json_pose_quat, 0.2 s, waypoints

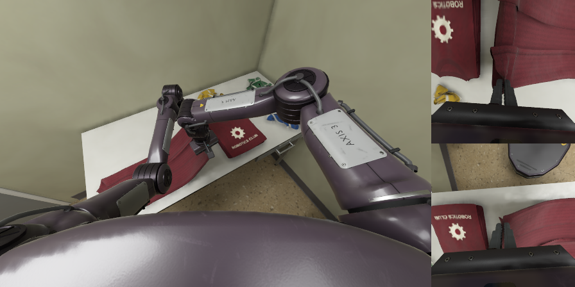R 462 34 996, 8 -15 -98, -50 85 -18, 4. L 649 151 995, 9 -15 -98, -50 85 -18, 4. Base. Head 0 57. Camera 128 1 1598, 54 0 -84, 0 -100 0
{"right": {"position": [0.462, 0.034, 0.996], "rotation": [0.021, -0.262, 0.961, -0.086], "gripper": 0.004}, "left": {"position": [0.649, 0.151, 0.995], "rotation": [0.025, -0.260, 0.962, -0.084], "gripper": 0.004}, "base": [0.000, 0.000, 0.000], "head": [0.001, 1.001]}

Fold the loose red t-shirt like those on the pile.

{"right": {"position": [0.462, 0.032, 0.996], "rotation": [0.021, -0.266, 0.960, -0.086], "gripper": 0.000}, "left": {"position": [0.651, 0.149, 0.995], "rotation": [0.024, -0.260, 0.962, -0.081], "gripper": 0.005}, "base": [-0.007, 0.011, 0.000], "head": [0.012, 0.997]}
